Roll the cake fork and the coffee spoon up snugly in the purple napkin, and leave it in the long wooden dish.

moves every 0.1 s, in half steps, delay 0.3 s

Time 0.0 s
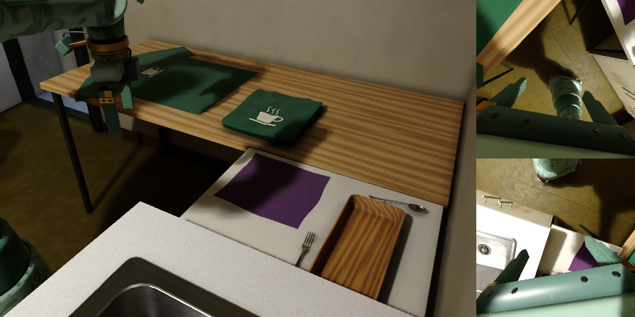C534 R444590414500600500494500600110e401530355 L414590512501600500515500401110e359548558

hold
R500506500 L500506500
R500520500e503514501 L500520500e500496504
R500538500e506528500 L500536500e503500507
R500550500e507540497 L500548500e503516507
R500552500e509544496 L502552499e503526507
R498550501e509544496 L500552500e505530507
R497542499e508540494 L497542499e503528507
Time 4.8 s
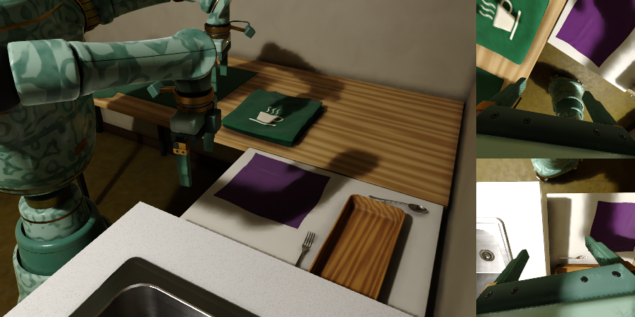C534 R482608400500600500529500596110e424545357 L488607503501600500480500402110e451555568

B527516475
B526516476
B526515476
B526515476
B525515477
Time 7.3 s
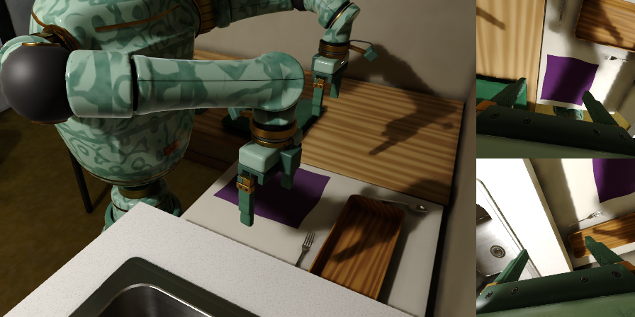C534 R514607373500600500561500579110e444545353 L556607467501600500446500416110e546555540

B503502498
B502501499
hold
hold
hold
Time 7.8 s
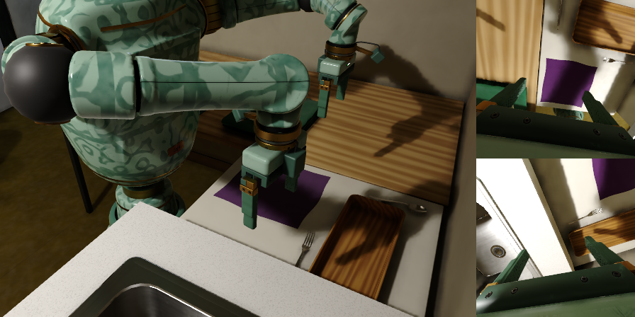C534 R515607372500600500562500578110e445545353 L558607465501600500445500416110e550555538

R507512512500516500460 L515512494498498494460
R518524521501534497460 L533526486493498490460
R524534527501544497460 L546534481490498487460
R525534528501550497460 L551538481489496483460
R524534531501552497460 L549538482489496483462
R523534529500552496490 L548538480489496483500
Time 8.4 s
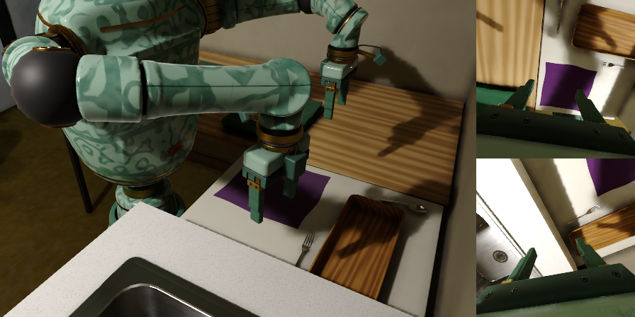C534 R516609374500600501569500573077e448547353 L561609464503600498446501416080e551557537

R526538530500552496500 L552542478491496484500
R530542535501550497500 L553548477491496484500
R530544535501550497500 L555550477492496486500
R529544533500552496500 L553552477492496486500
R524548527500552496500 L552556478492496486500
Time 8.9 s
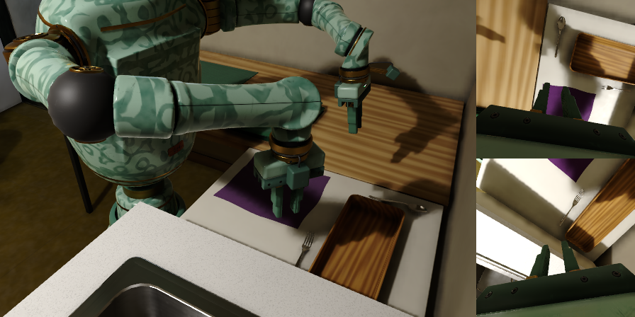C534 R524620382503600500596497529024e455554356 L576621458518598489449500414024e552565535

R520556522500550496500 L550562479492498486500
R518570516499542498500 L547572478493498488500
R515584511499530498500 L547582478494498492500
R510594504499524498500 L543588479496498491500
R506596500499522498500 L537588480496498491500
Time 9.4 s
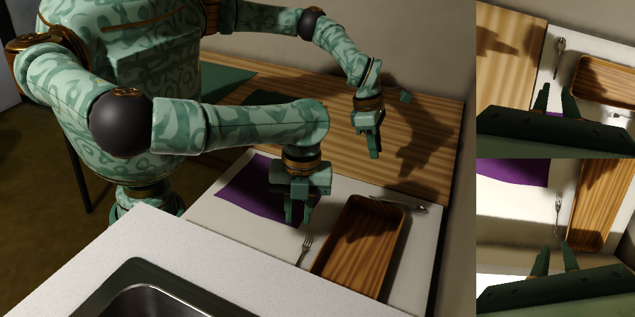C534 R531634390505600499598494482024e463564362 L590636452530594484452500412024e552575530

R504576498499516498500 L528570484
R502552499499512498500 L519548490496498495500
R500526500 L509524496
R498508501 L502506499499500498500
hold
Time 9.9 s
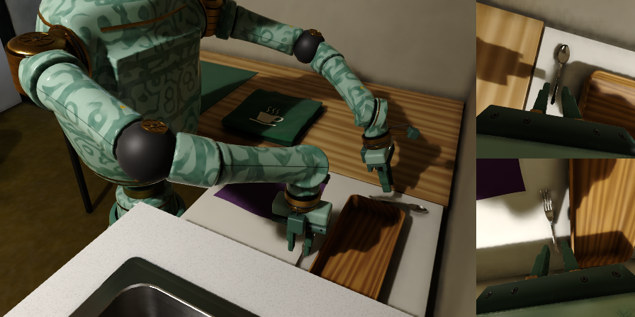C534 R534657391505600497591494459024e467579368 L601658446536591481453500412024e550587519

L500498500
hold
hold
hold
hold
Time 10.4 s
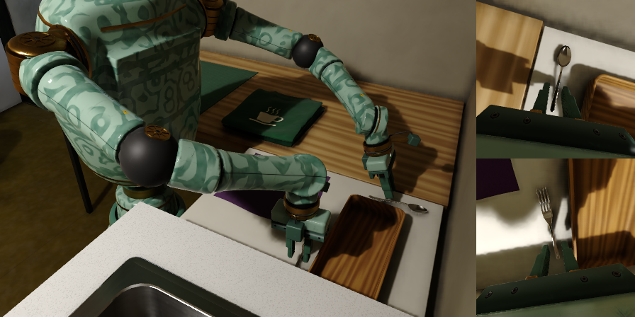C534 R534661391506600497590494457024e467581369 L602662446537591480453500411024e549589517

R498496501 L497498499
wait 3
R501502502 L500500500
R502504504 L503502497
R501506508499502498500 L504504494
R501508508 L506504493500498500500
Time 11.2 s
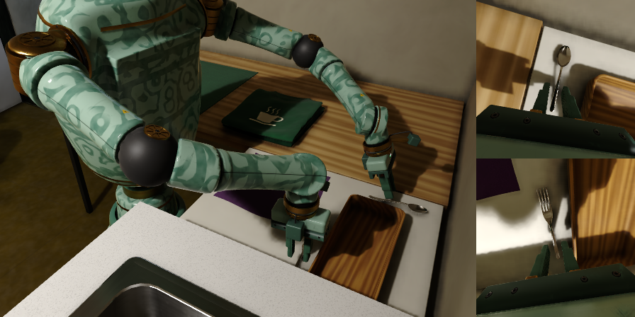C534 R534660391506600497590493457024e467581369 L602662445537591480453500411024e549589517

R501508508500502500500 L504504494
R503506507 L504504494
R503506507500502500500 L504504494
R503508507 L505504496
R501508508500502500500 L504506498
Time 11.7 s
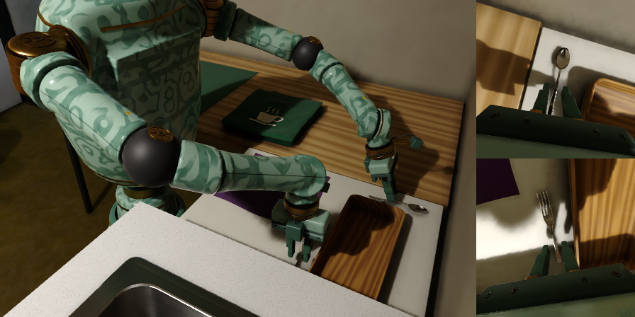C534 R535663393506600497589493455024e468582371 L604663444537591481454500411024e549590515

R500508506 L504508498
R501508502 L504508498
R500510500 L504508498
R500510500 L504508498
R500510500 L504508498
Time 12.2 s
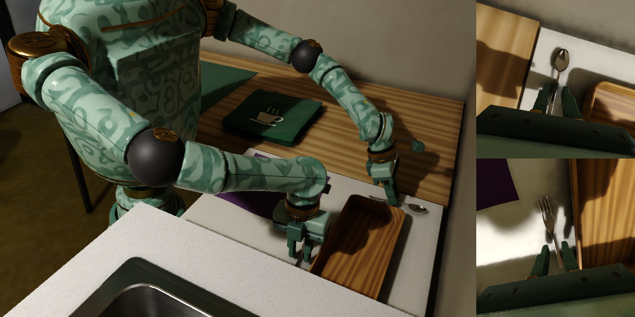C534 R536665395506600497589493454024e469584373 L605665443537591481454500411024e548591512

R500510500 L504510498
R500510500 L504510498
R500498500 L498498501
hold
hold
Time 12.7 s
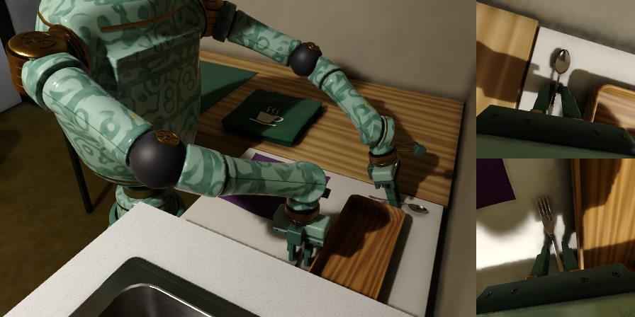C534 R536668395506600497589493454024e469586374 L606667442537591480454500411024e547593510

hold
R498498501
L500500500
hold
R498502501
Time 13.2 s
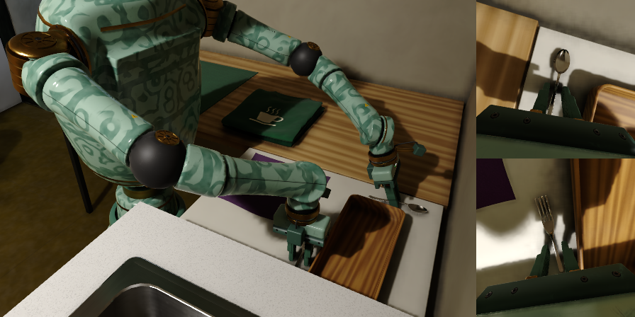C534 R536668395506600497589493454024e469586374 L606667442537591481454500411024e547593510

R501506502
R501508502499502498500
R498498501500500500500
R500500500500500500500
hold
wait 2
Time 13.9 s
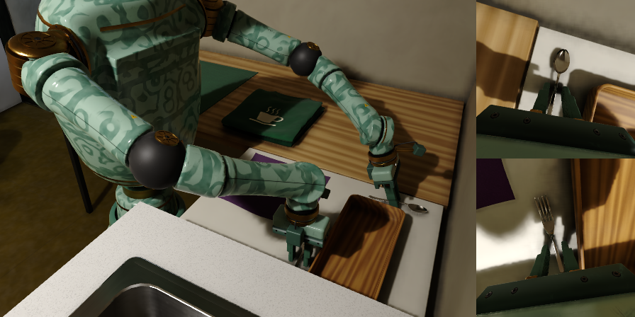C534 R536668395506600497589493454024e469586374 L606667442538591481454500411024e547593510

hold
R499500503501500497494 L500500500500500500494
R499500503501500497488 L500500500500500500489
R500500500500500500500
R500502500500500500488 L500500500500500500487
R500502500500500500500
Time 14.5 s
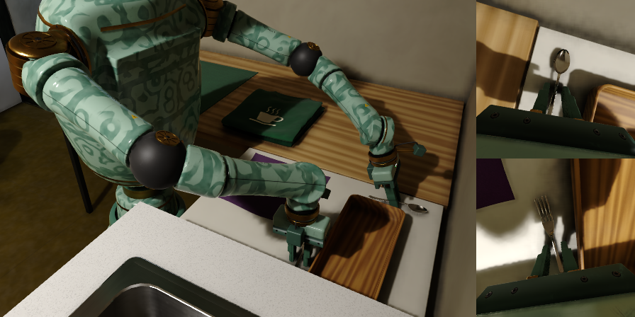C534 R536668395507600497588493454018e469586374 L606667442537591481454500411019e547593510

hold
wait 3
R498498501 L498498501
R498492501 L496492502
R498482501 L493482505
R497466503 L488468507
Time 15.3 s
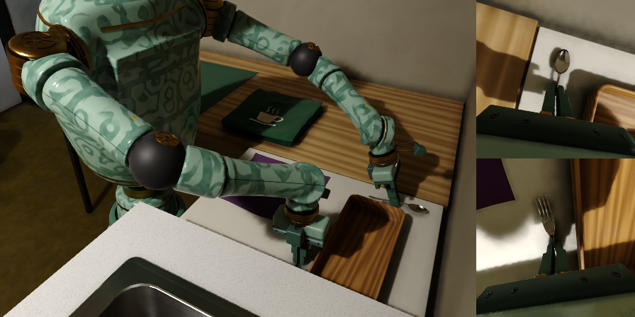C534 R536668395507600497588493454005e469586374 L606667442537591481454500411005e547593510

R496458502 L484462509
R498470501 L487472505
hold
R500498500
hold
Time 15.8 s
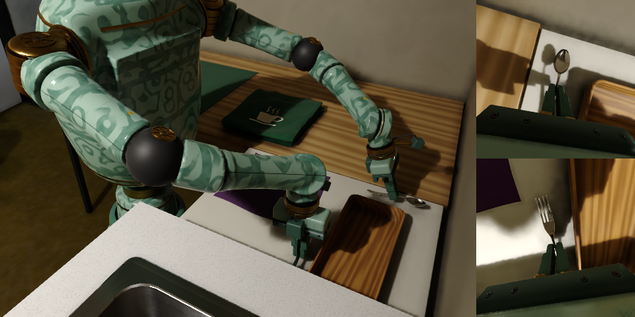C534 R535662395507600497588492454006e468582371 L604661443538591481454500411005e549590515

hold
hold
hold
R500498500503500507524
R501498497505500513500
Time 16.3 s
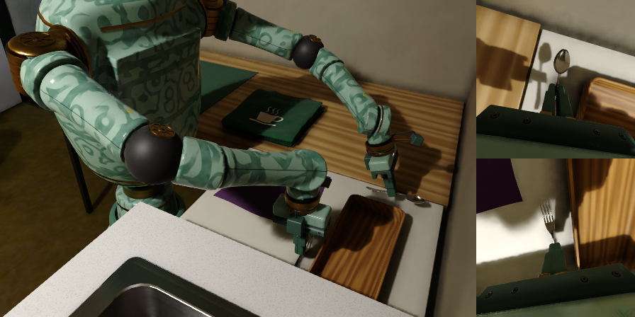C534 R535661395507600497588493454000e468581371 L603660444537591481454500411005e549589516

R502498499505500511500
hold
hold
hold
hold
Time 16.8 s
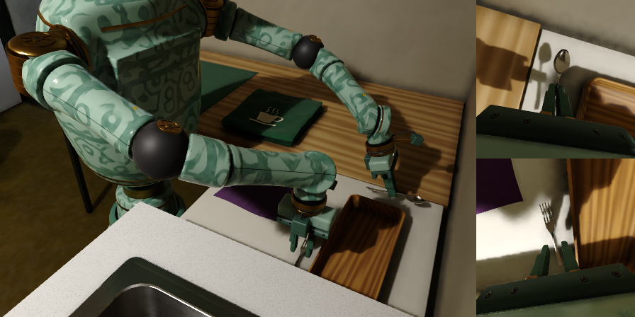C534 R536661395500600500589500454024e471581374 L603660444537591481454500411005e549589515

hold
R498500501
R497504499500502500500
R497508497
R497508497500502500500
R497508499499502498500
R497510499
R498510501
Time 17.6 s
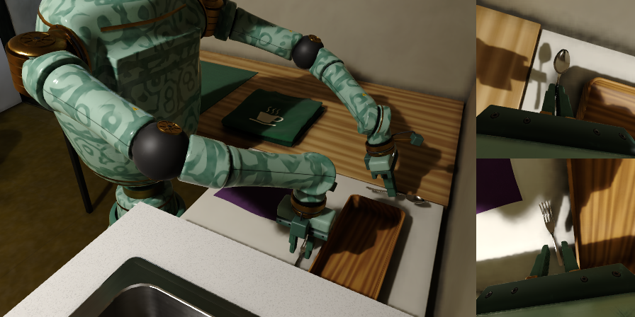C534 R535662395499600500588500453024e471582374 L603660444537591481454500411005e549589515

R498510501
R500510500
R500510500
R498510501
R498510501
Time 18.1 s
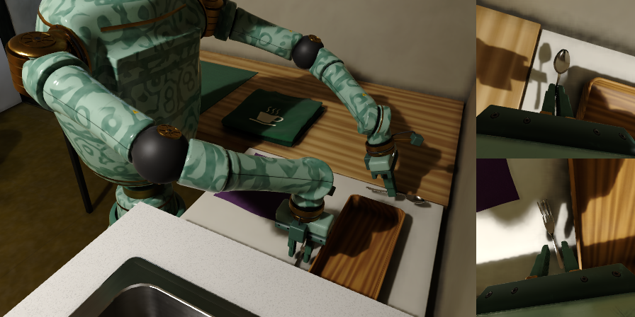C534 R535665394500600500588500452024e470584374 L603660444537591481454500411005e549589516

R500510500
R501510502
R499510503
R498510501
R498498501
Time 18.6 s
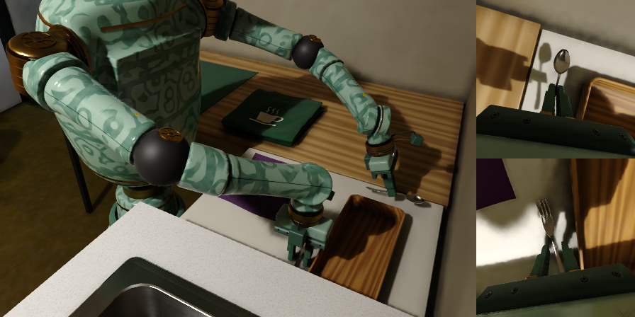C534 R535668394500600500588500452024e470586375 L603660444537591481454500411005e549589516

hold
hold
hold
hold
R500500500
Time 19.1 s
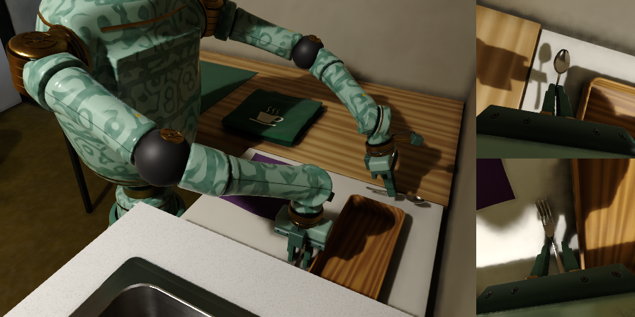C534 R535668394500600500588500452024e470586376 L603660444537591481454500411005e549589515

R500500500500500500494
hold
hold
hold
R498500501500500500495
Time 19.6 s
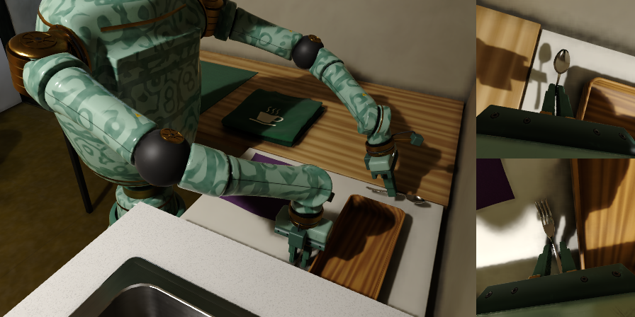C534 R535668394500600500588500452018e470586376 L603660444537591481454500411005e549589515

hold
R498500501500500500487
hold
hold
hold
hold
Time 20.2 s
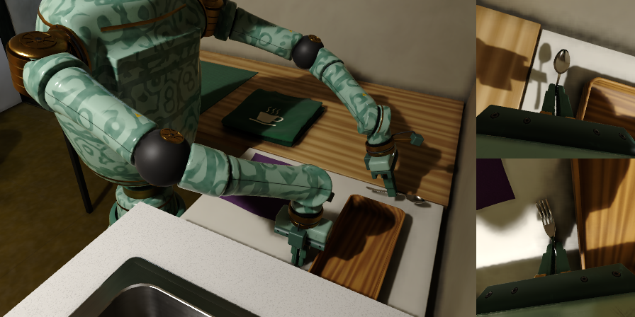C534 R535668395500600500588500452005e470586376 L603660444537591481454500411005e549589516

hold
R500498500
R500490500
R500480500
R500466500
R500458500
R498470501
hold
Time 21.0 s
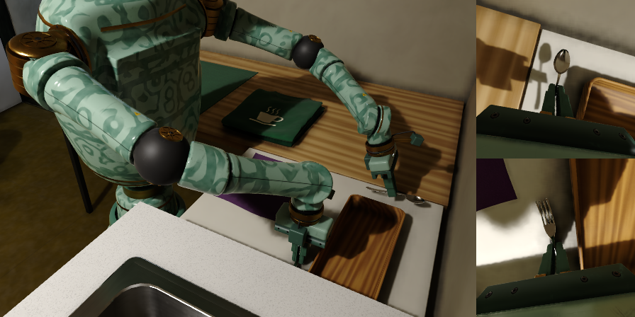C534 R535666394500600500588500452005e470585375 L603660444537591481454500411005e549589515

hold
R500500500
hold
R498494501 L494494502500502500500
R493478505502502499500 L481480510500506500500
R487462510 L464466522500512500500
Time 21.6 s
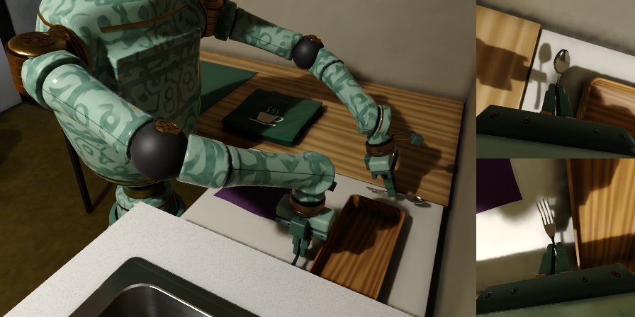C534 R535661394500600500588500452005e470581373 L603660444537591481454500411005e549589515

R479452518 L442458533500522500500
R474452522 L429456539500532500500
R471462523 L428464539499544503500
R469474524 L429476539499554503500
R466484527 L428484539501558502500
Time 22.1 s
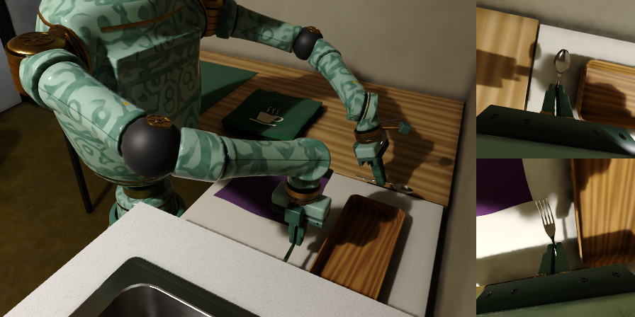C534 R532653397501600500587500451005e468577370 L594653449536590476443500418005e550586526

R463490531501502502500 L426488540501558502500
R459496532 L425494538499556503500
R458498533 L425496538499556503500
R465500530 L431498538503556501500
R473500522 L437498535504558500500
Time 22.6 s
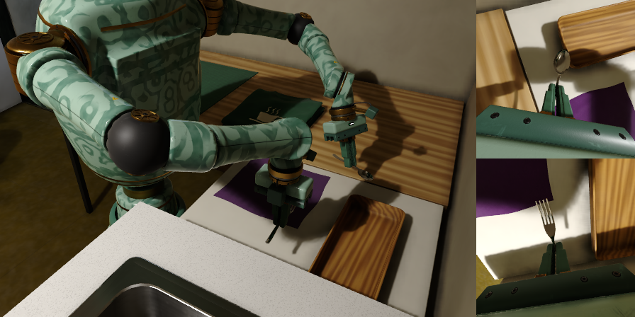C534 R523648404500600500587500451005e465573365 L574648459519591462411500455005e546582547

R474502520 L438502533504558500500e489484526
R473502522 L436502534504558500500
R471502523 L437500535504558500500
R473502522 L439502535505556502500
R474504522 L446502532505552502500
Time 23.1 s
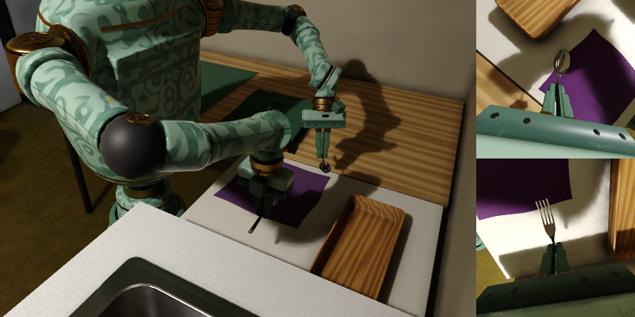C534 R515648410500600500587500451005e463573363 L558648468501592460400501500005e542579559

R477504518500502500500 L454502526503542501500
R488502512 L474500515501524502500
hold
L500500500
hold
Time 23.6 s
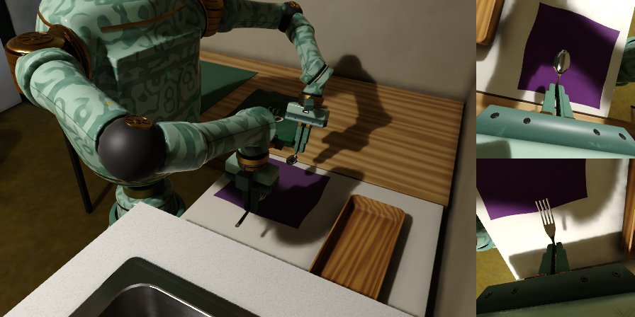C534 R508649416500600500586500450005e463574363 L543649477482593468413500548005e539577563

R498498501
hold
R497498497 L491504489
R493500494 L479514472
R490502491 L464526452501502497500
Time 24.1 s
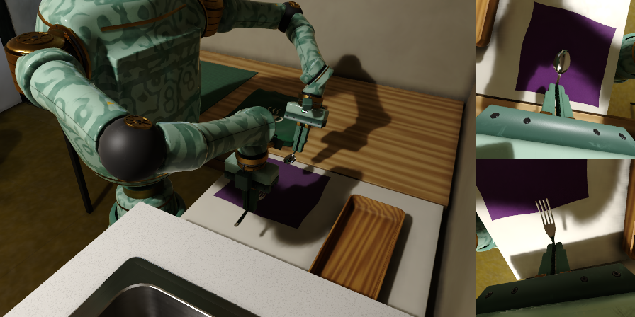C534 R508649417500600500586500450005e463574363 L542649477481593468413499550005e539577563

R489502489500502500500 L451534436
R489502489 L452538438
R491502493 L463538455
R491500495 L478534473
R494500496 L487532484
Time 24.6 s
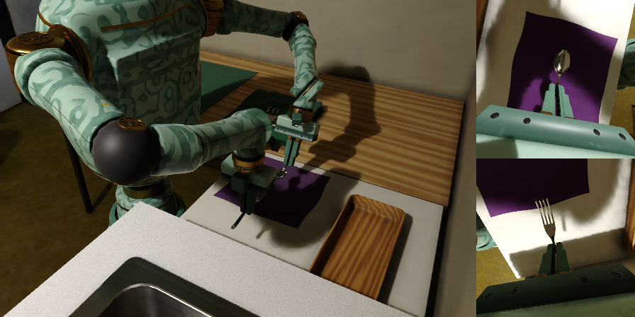C534 R506649415500600500586500449005e461574361 L534655466482593469414500551005e543582554

R496500495 L494530492
L497530497500502500513
L497522499
hold
L500502500
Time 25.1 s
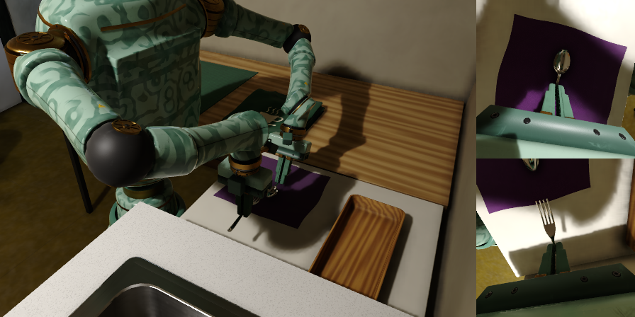C534 R504650413500600500586500449005e459574360 L530664460482593469414500551005e544590546

hold
R502500506 L502486506
R506500515 L507464512500500500510
R517502534 L524454527504500498500
R532506554 L547456545508500494500
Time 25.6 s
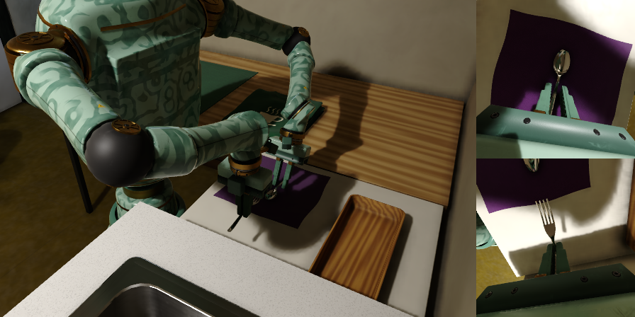C534 R504650413500600500586500449005e459574360 L529667460481593469414500551018e544591545

R544510573 L565468557514500492500
R548512584 L573482560518500490500
R547514586 L577490559519500490500e502468514
R549514586 L577492559521500489500e502474510
R549514586 L577492559521500487500
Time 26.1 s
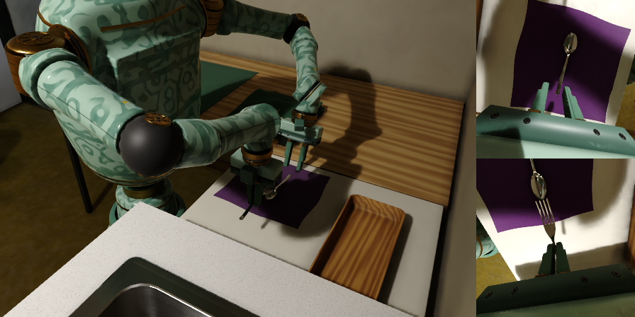C534 R511651424499600500586501449005e468576369 L539657469485596474414500551028e544583552

R547514586 L574494558519500488500
R542518573 L563494551517500489500
R532524554501500497500 L547494539516500491500
R521526534 L532496524510500493500
R511528521 L518498512
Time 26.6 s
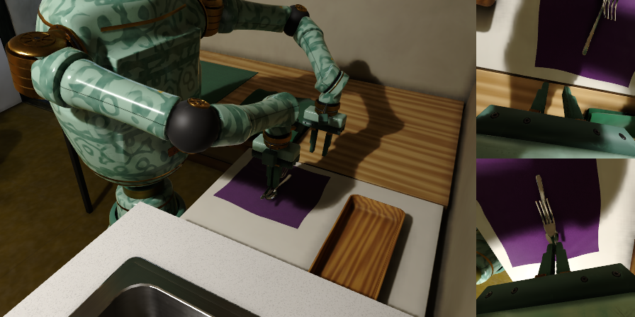C534 R525656450499600500586501449005e481581393 L561655486496600494414500551028e543578556

R507528512 L509498507502500499500
R502530506500500500513 L504498505
R501522502
hold
R499488498e500500494 L496500495
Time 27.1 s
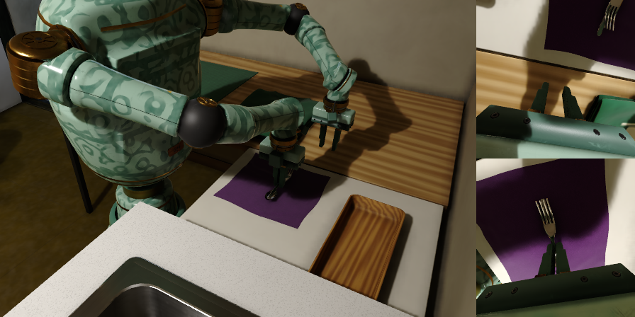C534 R529664457500600500586500449005e483586405 L568654491499600500414500551028e543577556

R499466498499500498510e501488487 L493500490
R506460482500500500500 L489506474
R514468457 L486514456
R521488432 L483522444
R525508420501500502500 L484526442501500502500
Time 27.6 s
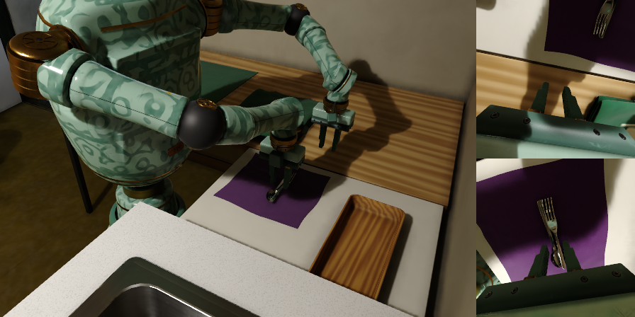C534 R529663457500600500586500449028e482587405 L568654490500600500414500551028e544577555

R526522417 L484526442
R525524420501500502500 L485526443
R523520432 L486522452500500500500
R518516449 L490516465
R509508470500500500500 L494508481500500500500
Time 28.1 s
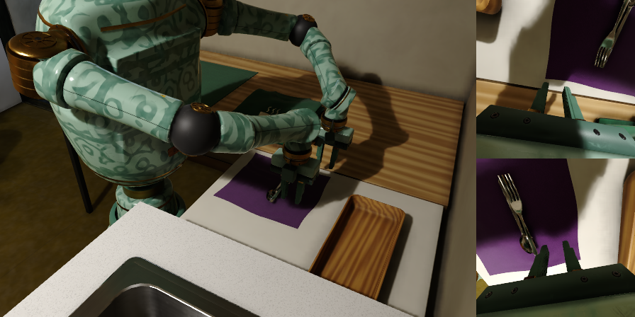C534 R536662438499600501586502449028e481585396 L563661475499600501414498551028e548582543

R502502488 L497502493
L499500498500500500500
hold
hold
R500506500 L502506499
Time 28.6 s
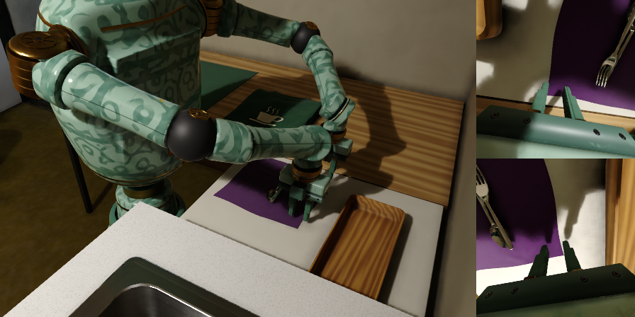C534 R539665428498600502586502449028e480586394 L562664468498600501414498551028e549585535

R500516500 L504518498
R500524500 L504524498
R500526500 L502524499
R498520501 L500520500
L500518500
R498514501 L498514501
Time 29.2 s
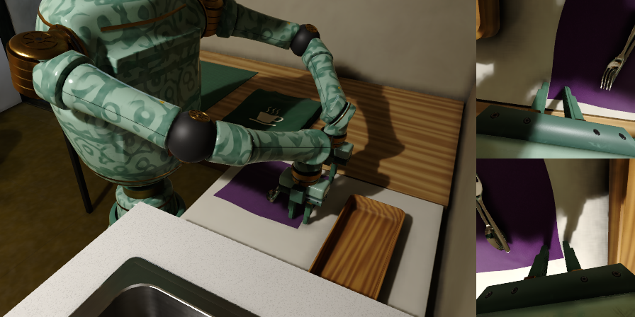C534 R539668428498600502586502449028e480588396 L562668467498600501414498551028e549587533

R500512500 L499510503
R500510500
R500508500498500501500 L499508503
L499506503
R499506498
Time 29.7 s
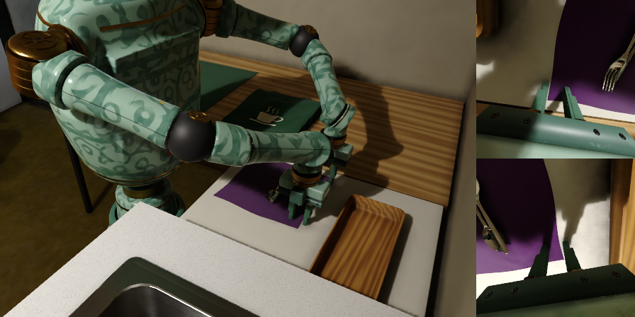C534 R539668428498600502586503449028e480589396 L563668467498600501414498551028e548587533

R499506498500500500500
hold
hold
R498506501500500500494 L499506503502500499494
hold
R497506499500500500494 L499506503501500502494
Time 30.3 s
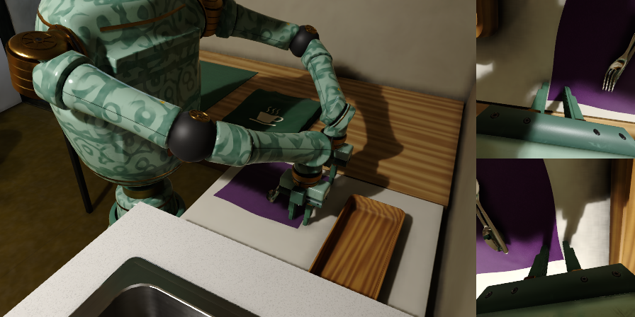C534 R539668428498600502586503449028e480589397 L563668467498600501414498551028e548587533

R498504501 L497504503
R498504501498500501492 L497504503500500500492
R496504502498500501492 L497504503500500500492
R494506500500500500495 L495506504500500500495
R494504500 L495504504
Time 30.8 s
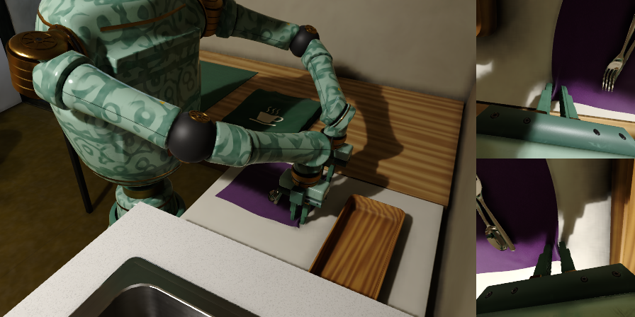C534 R539668428498600502586503449006e480589396 L562668468498600501414497551006e548587533

R494504502 L495504504
L497504503
hold
hold
hold
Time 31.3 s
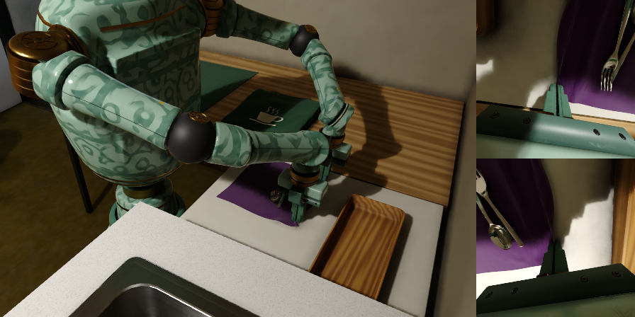C534 R538668429498600502586503449002e479589395 L562668468498600501414498551002e548587534

hold
R492486506495500493500 L492486506497500493500
R482468510489500485500 L483468511491500484500
R472458516487500479500 L474458515489500479500
R466462521486500478500 L464464522488500477500
R458474524485500476500 L457476527487500475500
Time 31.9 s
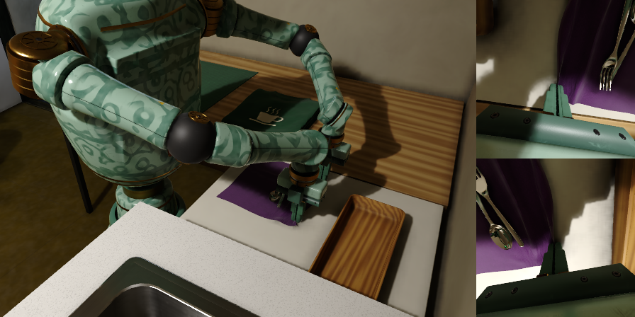C534 R538668429498600501586502449002e479588394 L561668468498600501414498551002e548587536

R453486528485500476500 L452488529485500476500
R450494530485500476500 L450494530485500474500
R452498531485500476500 L450498530485502476500
R459504526487500479500e516480528 L457504527489502479500
R466510521489500485500e518484532 L464510522491500484500
